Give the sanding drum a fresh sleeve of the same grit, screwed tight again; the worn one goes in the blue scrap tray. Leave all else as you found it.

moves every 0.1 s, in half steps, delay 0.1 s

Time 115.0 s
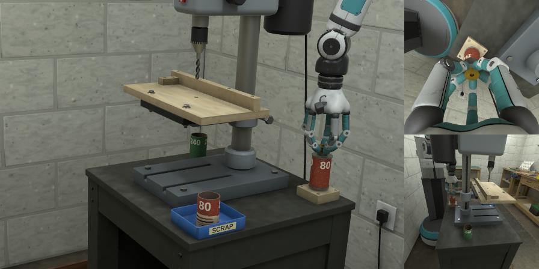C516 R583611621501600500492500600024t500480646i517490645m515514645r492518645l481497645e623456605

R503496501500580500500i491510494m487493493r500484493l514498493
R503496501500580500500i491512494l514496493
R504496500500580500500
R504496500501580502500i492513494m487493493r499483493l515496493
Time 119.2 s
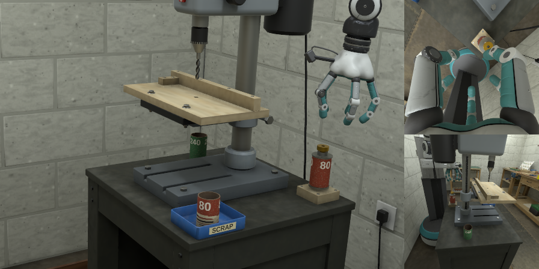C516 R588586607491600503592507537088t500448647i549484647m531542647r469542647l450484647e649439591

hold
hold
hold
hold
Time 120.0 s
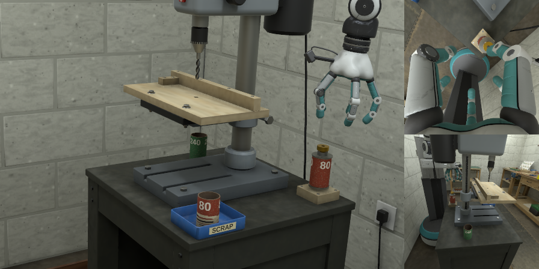C516 R588586607491600502593507537098t500443647i554482647m534546647r466546647l446482647e649439591

hold
hold
hold
hold
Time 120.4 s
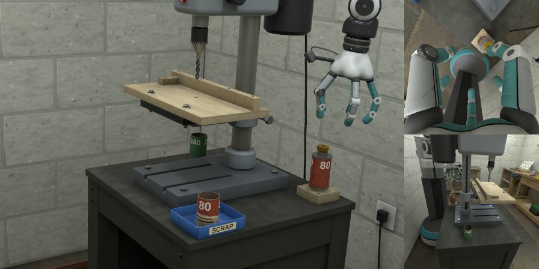C516 R588586607491600502593507537098t500443647i554482647m534546647r466546647l446482647e649439591

done
